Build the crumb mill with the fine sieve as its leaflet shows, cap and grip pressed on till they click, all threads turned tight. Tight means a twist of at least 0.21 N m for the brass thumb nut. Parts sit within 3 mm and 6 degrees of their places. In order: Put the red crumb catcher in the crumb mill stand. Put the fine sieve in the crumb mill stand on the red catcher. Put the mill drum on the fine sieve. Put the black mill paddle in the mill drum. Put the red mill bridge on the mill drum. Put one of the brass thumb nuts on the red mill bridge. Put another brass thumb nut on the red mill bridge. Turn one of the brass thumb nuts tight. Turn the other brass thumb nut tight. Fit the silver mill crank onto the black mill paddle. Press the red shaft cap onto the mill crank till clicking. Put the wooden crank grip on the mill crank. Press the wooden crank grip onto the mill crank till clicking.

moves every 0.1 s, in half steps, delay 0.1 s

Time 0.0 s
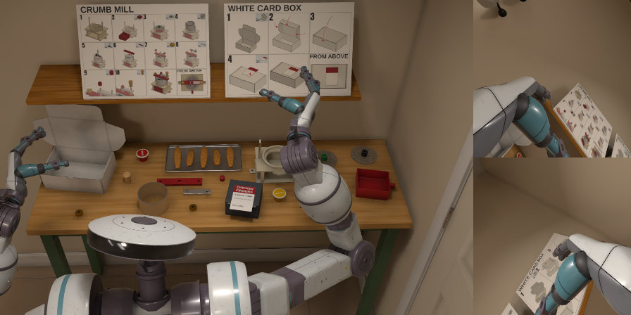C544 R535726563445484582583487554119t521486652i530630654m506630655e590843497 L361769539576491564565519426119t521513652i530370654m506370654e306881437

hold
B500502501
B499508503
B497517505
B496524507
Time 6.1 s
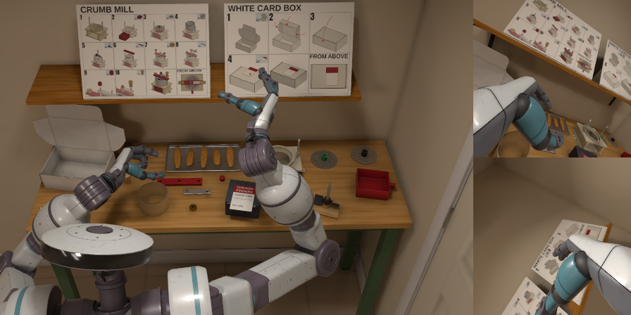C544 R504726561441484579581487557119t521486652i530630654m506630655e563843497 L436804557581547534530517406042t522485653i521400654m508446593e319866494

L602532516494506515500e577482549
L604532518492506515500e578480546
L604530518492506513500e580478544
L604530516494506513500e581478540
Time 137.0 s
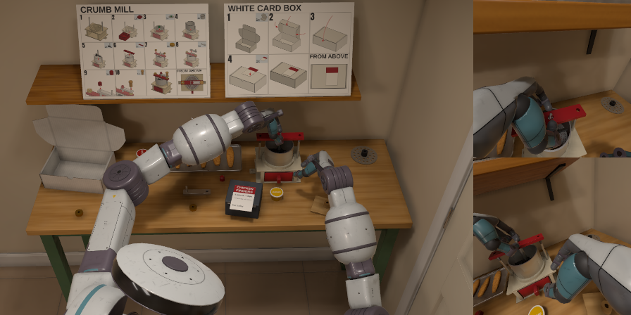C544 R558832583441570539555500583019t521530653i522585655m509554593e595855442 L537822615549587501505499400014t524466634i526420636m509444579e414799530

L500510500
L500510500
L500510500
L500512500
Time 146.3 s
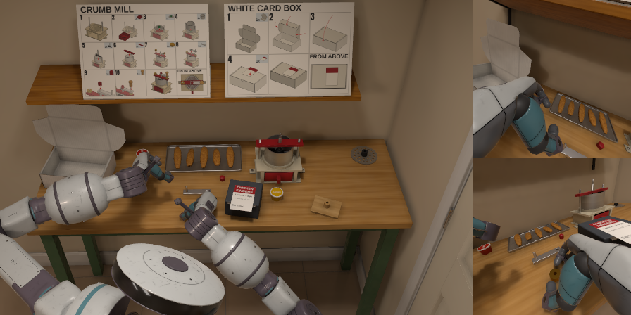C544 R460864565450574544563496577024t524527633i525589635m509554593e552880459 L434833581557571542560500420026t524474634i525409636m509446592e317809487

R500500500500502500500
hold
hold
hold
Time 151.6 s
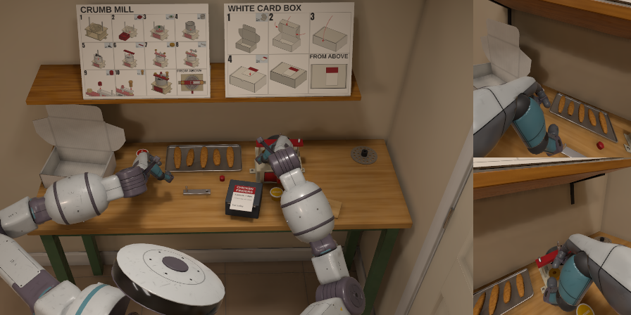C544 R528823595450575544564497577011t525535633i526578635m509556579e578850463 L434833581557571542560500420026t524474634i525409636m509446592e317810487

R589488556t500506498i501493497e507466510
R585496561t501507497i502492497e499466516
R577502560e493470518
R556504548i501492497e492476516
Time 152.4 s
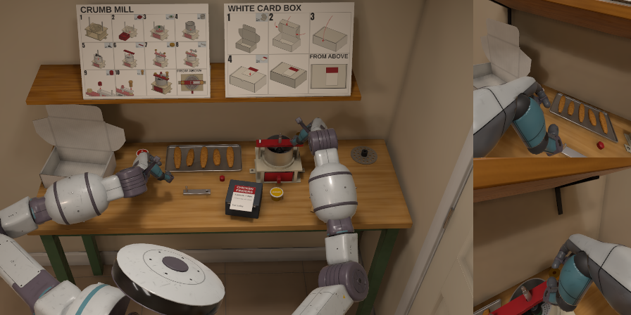C544 R557821614450574545564497577010t525536633i526577635m509556579e579838468 L434833581557571542560500420026t524474634i525409636m509446592e317810487

R499500498500502500500t500502499i501497499
R500500500
Rm500500501
hold
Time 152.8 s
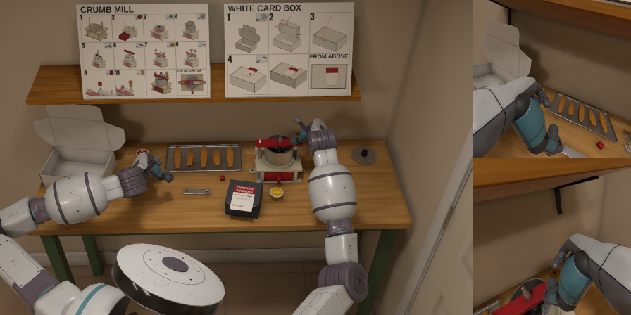C544 R557821614451574545565497576011t525535633i527578636m509556579e579838468 L434833581557571542560500420026t524474634i525409636m509446592e317810487

hold
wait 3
R500504500
R500508500499500498500
R500510500
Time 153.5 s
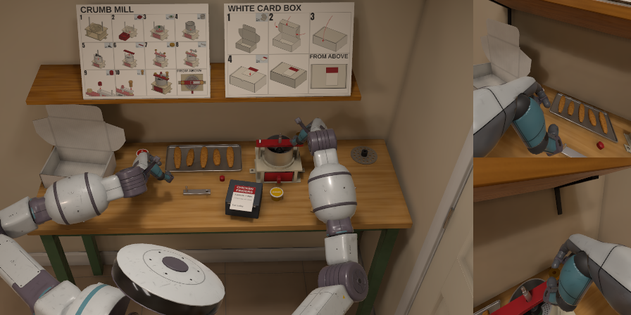C544 R557821614451574545565497576011t525535633i527578636m509556579e579838468 L434833581557571542560500420026t524474634i525409636m509446592e317810487

R500510500
R500510500
R500508500
R500508500
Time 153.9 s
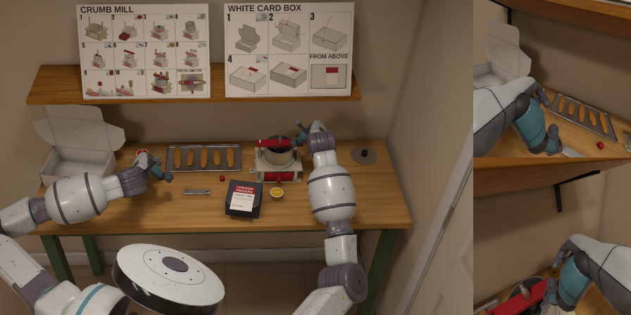C544 R557824614451575545565497576011t525535633i527578636m509556579e579839468 L434833581557571542560500420026t524474634i525409636m509446592e317810487

R500508500
R500508500
R500508500
hold
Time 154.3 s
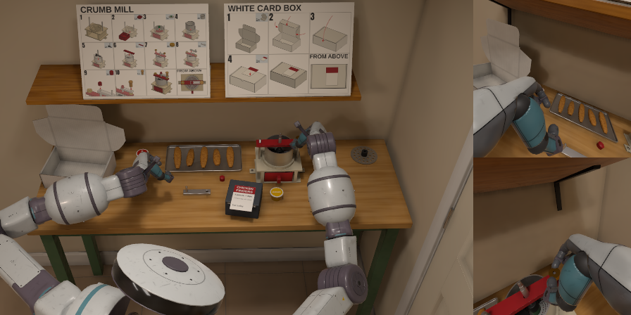C544 R557826614451575545565497576011t525535633i527578636m509556579e579841468 L434833581557571542560500420026t524474634i525409636m509446592e317810487

Rt500503499i500495498
R500500500t500504498i501494497
Rm500500499
Ri501494498
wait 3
Rt500502500i500497499
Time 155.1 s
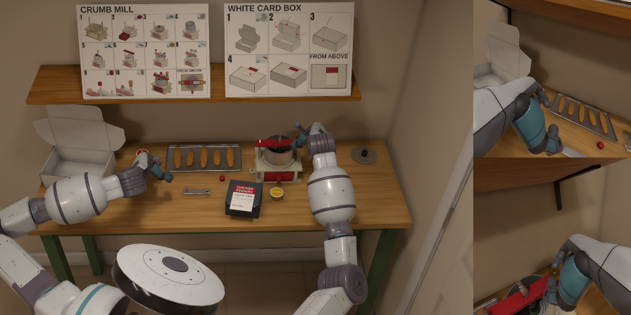C544 R557826614451575545565497576011t525535633i526578636m509556579e578841468 L434833581557571542560500420026t524474634i525409636m509446592e317810487

R500500500t501500500i500499500
Rt500499500i500501500
hold
Rt500499500i500501500
Rt500498500i500501500
Rt500494502i500505500m500500501
Rt500490501i499511499m500499506
Rt499492499m500498509
Rt499497499i499506500m500498509
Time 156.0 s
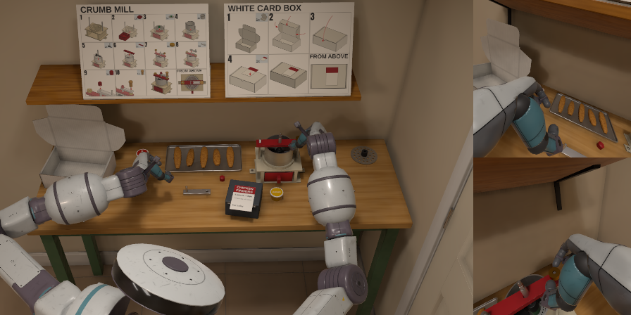C544 R557826614451575545565497576023t525527634i526586635m509555582e579841468 L434833581557571542560500420026t524474634i525409636m509446592e317810487

Rt499501499m500500507
Rm500501505
Rm500501504
hold
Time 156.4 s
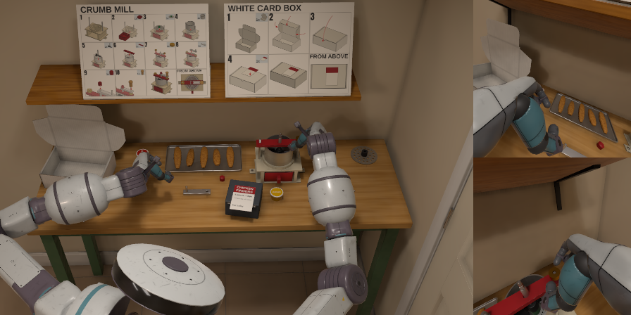C544 R557826614451575545565497576025t524526633i525590635m509554591e578841468 L434833581557571542560500420026t524474634i525409636m509446592e317810487

hold
R508484494 L482504493t500499499i500501499
R515466487 L462510486500498500500
R523456481 L437514479t500499500
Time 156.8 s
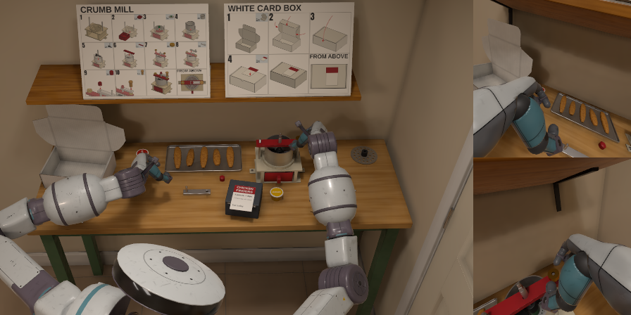C544 R558824614451575545565497576025t524526633i525590635m509554593e579840467 L432834580557571542560500420026t524474633i525410635m509446592e316810486

R532460479 L423518473500498503500
R552480479 L411522471500496503500
R566500481 L410522469500496503500
R561514485 L410522469498496501500
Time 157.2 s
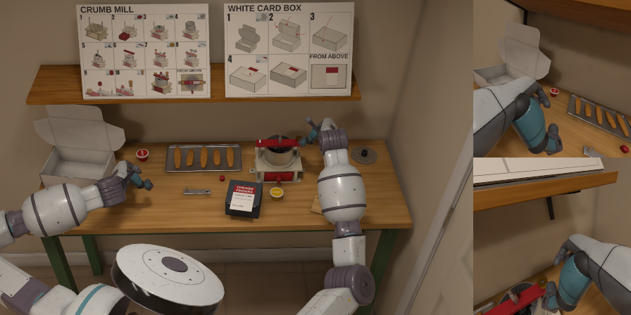C544 R567817609452575545565496576025t524526633i525590635m509554593e583837465 L414838574555572544562501422025t524473633i525410635m509446592e306807471

R544514490 L410522469498496501500
R522508496 L409524471500496503500
L409522471500496503500
R498500501 L409524471498496501500e471478407
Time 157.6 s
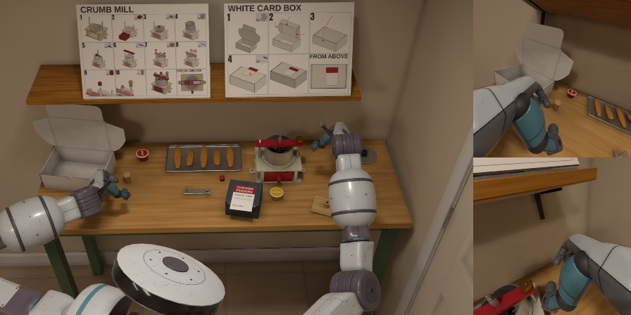C544 R575819607451575545565497576025t524526633i525590635m509554593e586838462 L394843567552573545564502423025t524473633i525410635m509446592e297802451

L409524471498496501500
L409522471500496503500
L410526469500496503500
L413528473498496501500
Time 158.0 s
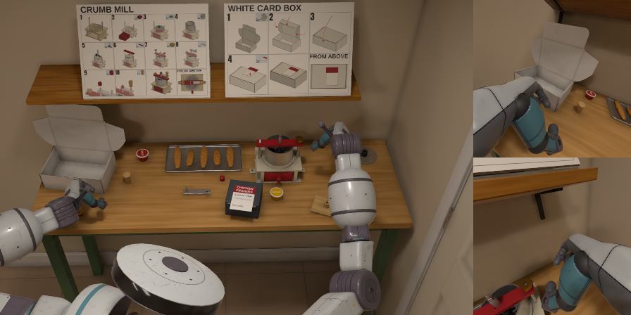C544 R575819607451575545565497576025t524526633i525590635m509554593e586838462 L374848561549573546567502425025t524473633i525410635m509446592e291797431

L421530477498496501500
L438526484e497490452
L458522491501498502500
L479512495
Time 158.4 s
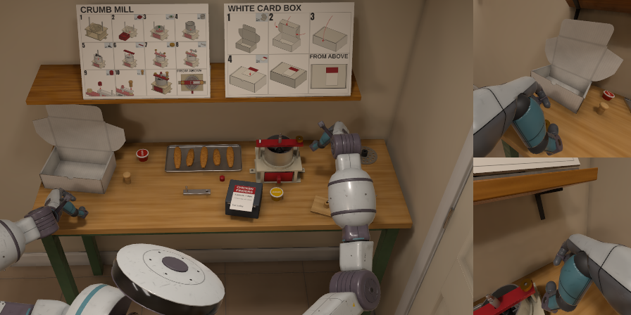C544 R575819607451575545565496576025t524526633i525590635m509554593e586838462 L359854556548574547568502427025t524473633i525410635m509446592e290792417

hold
hold
hold
hold
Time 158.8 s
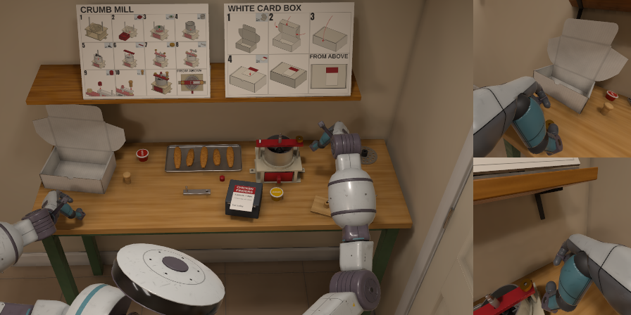C544 R575819607451575545565497576025t524526633i525590635m509554593e586838462 L357855555547574548568503427025t524473633i525410635m509446592e290792415

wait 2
L495516496
L492532493498498501500
L500538500
L510536507
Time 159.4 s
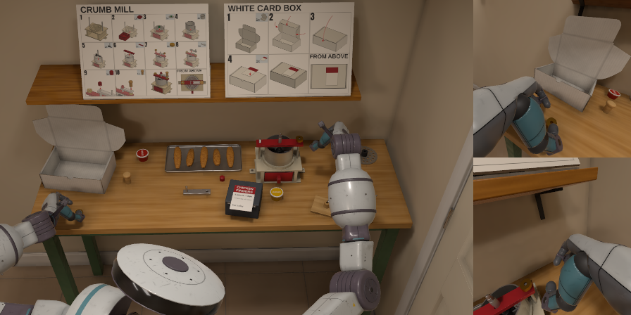C544 R575819607451575545565497576025t524526633i525590635m509554593e586838462 L356858555547574548569503428025t524473633i525410635m509446592e290792415

L512530513
L510524510
L506514505
hold
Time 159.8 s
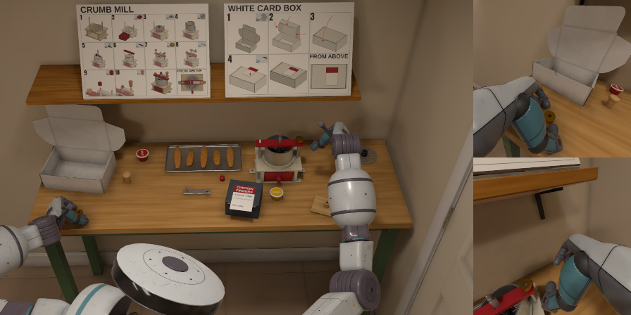C544 R575819607451575545565497576025t524526633i525590635m509554593e586838462 L358865557547575547569503428025t524473633i525410635m509446592e290794421

hold
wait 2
L500502500
L500504500
L500506500
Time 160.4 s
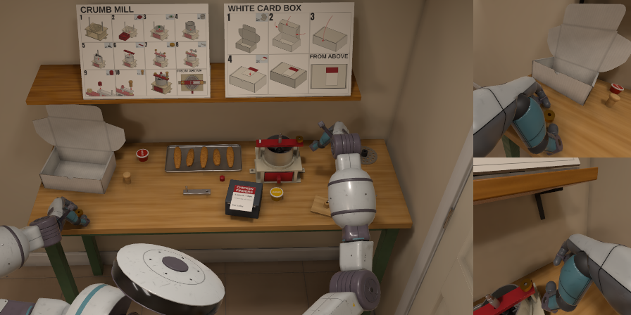C544 R575819607451575545565497576025t524526633i525590635m509554593e586838462 L358866557547575547569503428025t524473633i525410635m509446592e290795421

L500508500
L500500500
hold
hold
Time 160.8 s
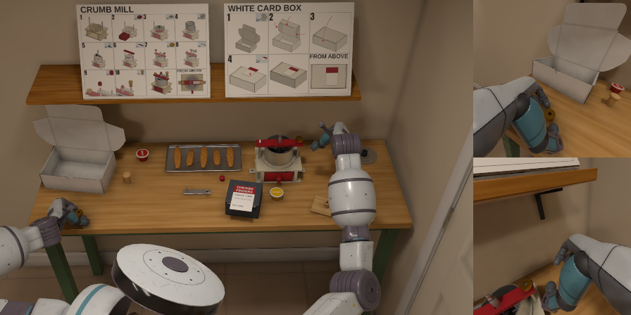C544 R575819607451575545565496576025t524526633i525590635m509554593e586838462 L358866557547575547569503428025t525473633i525410635m509446592e290794421

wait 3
Lt499499500i500502501
Lt500496500i501505501
hold
Lt500496500i501505500
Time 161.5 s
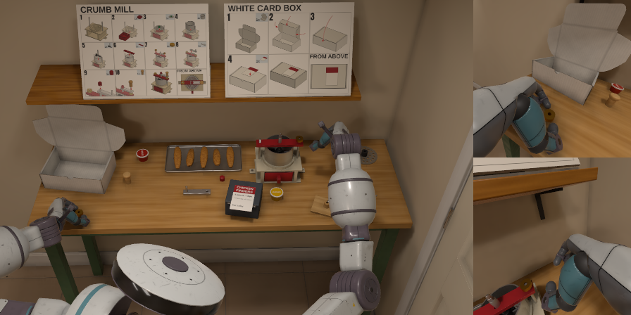C544 R575819607451575545565497576025t524526633i525590635m509554593e586838462 L359866557547575547569503428021t524471633i525413636m509446592e290794421

Li500506500
Lt499498500i500506500
Lt499498500i500505500
Lt500497500i501506500
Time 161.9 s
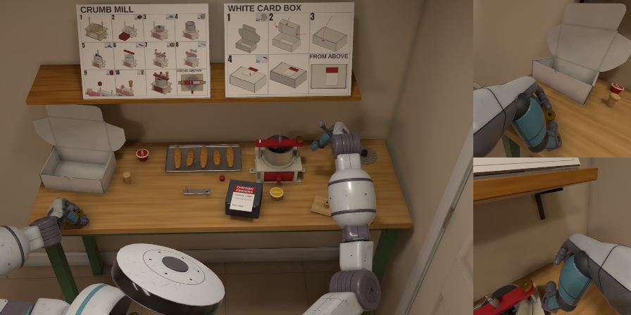C544 R575819607451575545565497576025t524526633i525590635m509554593e586838462 L358866557547575547569503428015t525468633i526419636m509446592e290794421

Lt500497500i501506500
Lt500496500i500501500
Lt500499499i500502498
Lt500496498i501505497m500500497
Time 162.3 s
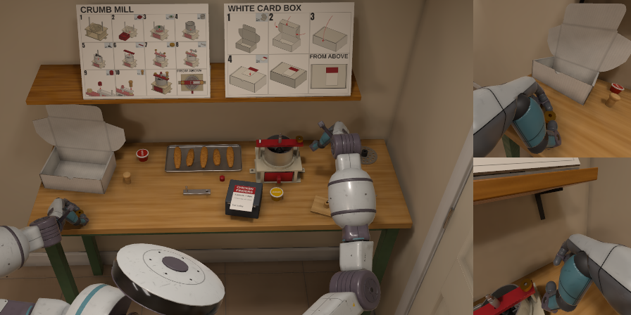C544 R575819607451575545565497576025t524526633i525590635m509554593e586838462 L358866557547575547569503428011t525466634i526422636m509446592e290794421

Lt500493497i501509496m500501496
Lt500495498i501505498
Lt500498499i501503499m500500496
Lm500500496
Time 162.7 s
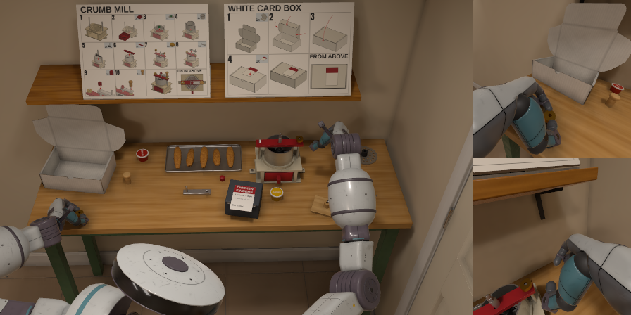C544 R575819607451575545565497576025t524526633i525590635m509554593e586838462 L358866557547575547569503428010t525465633i526424635m509447589e290794421

Lm500500496
Lm500500496
hold
L500496500t500499499m500499497
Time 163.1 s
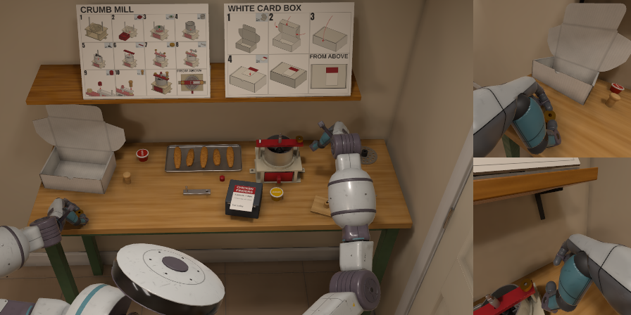C544 R575819607451575545565497576025t524526633i525590635m509554593e586838462 L358866557547575547569503428010t525465633i527423636m509446583e290794421

L500484500
L504470502
L525454507500502500500m500499498
L551446515500504500500
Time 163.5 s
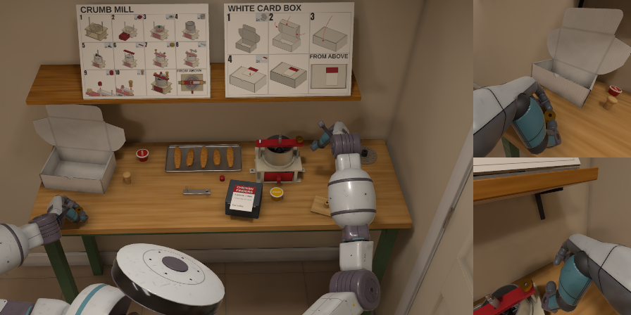C544 R575819607451575545565496576025t524526633i525590635m509554593e586838462 L359861557547575547569503428010t525465633i527423636m509446581e290794421

L574450523500504500500
L590460528500506500500
L597466530500506500500t500498499i500504498
L598470532500506500500t500497498
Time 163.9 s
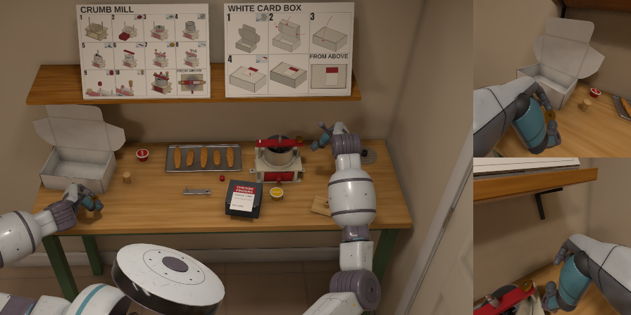C544 R575819607451575545565497576025t524526633i525590635m509554593e586838462 L376851562549575546566503425011t525465633i527423636m509445580e291796431

L598474532500506500500t500496498i500506497m500499499
L597476533501506502500t500495498i501506497
L598476535502506499500t500495498i501507497
L599478536502506499500t500496498
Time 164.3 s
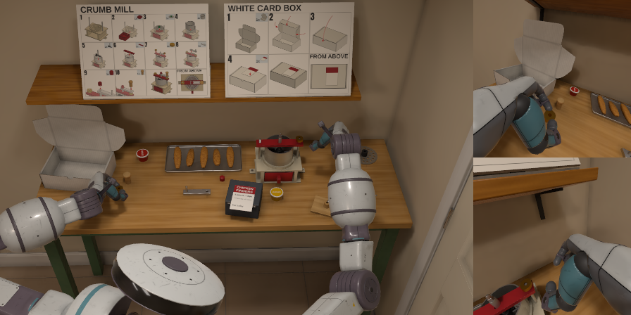C544 R575819607451575545565496576025t524526633i525590635m509554593e586838462 L398846570550575543563503422011t525465633i526423635m509444579e297802451

L597478537500506500500i501505498
L598478535500506500500i501506498e554518597
L598478535500506500500t500498499i501504499
L598476535501508502500t500499499i501503499
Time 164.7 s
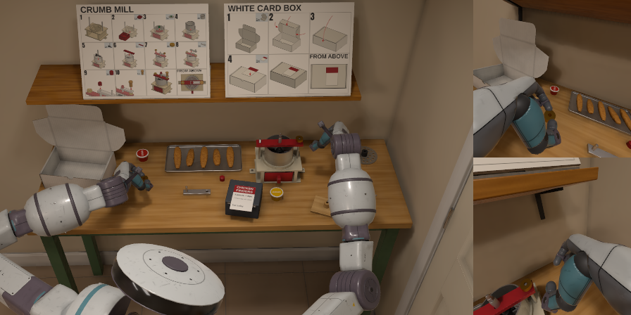C544 R575819607451575545565497576025t524526633i525590635m509554593e586838462 L420841578553575541559502419011t525464633i526423635m509444579e307808473

L597478537501506502500
L597478537502506499500
L596478536502506499500e570504575
L596478536500506500500t500498499i500504498e576498573
